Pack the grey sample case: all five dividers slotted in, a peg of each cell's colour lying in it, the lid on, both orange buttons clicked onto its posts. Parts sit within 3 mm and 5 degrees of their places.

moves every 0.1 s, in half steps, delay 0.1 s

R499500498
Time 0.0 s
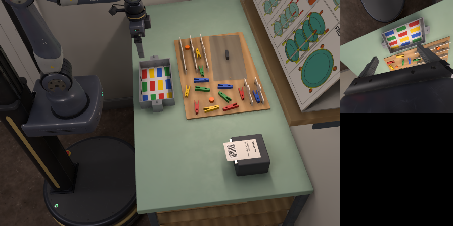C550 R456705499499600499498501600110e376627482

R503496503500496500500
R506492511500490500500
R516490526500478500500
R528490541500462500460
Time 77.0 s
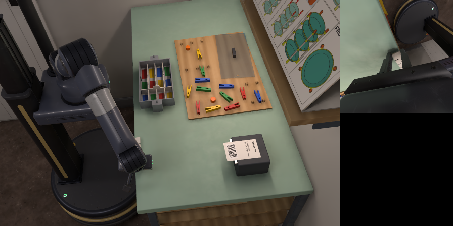C550 R447769409489590543401490494030e418661439

hold
hold
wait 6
R499486503
R499472503500504500497
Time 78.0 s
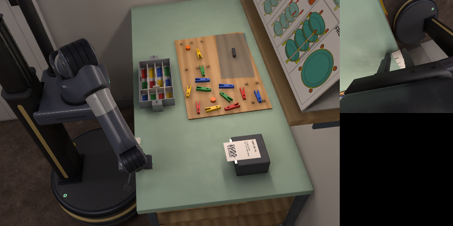C550 R447769409489590543401491493035e418662439

R496462506499518498500
R491462510497536497497
R485472512497550497500
R483486513497556497497
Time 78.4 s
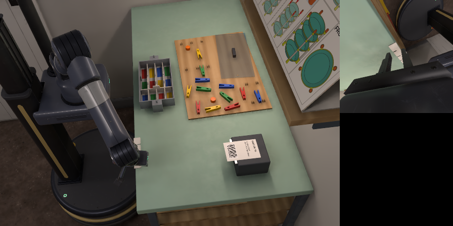C550 R446761410498591542401492512029e414656442

R483492513496560500500
R485492512496560500500
R483492511495562498500
R481492511496562500500
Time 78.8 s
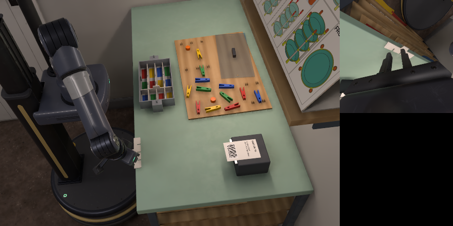C550 R442760413517592535417494555026e406648447

R481492511496560500500
R482492509496560500497
R479492508496560501500
R477492508496560501500
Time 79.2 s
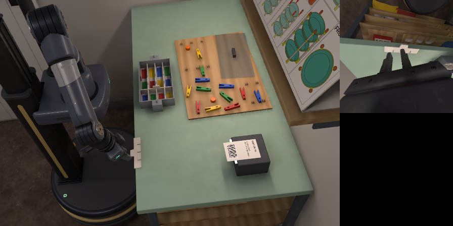C550 R438758415531593521451497587023e399641454

R480494509497560503500
R480496509503560503500
R481502511514556503500
R483508513526554501500
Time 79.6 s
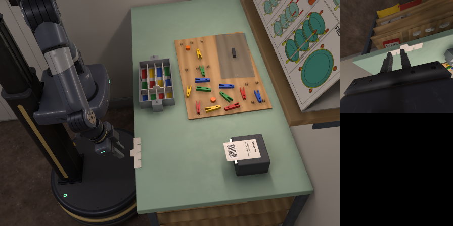C550 R434757417535594507489497599023e395636462

R490514514537548495500
R495518515545540490500
R497518514548536485500
R500516511546534481500
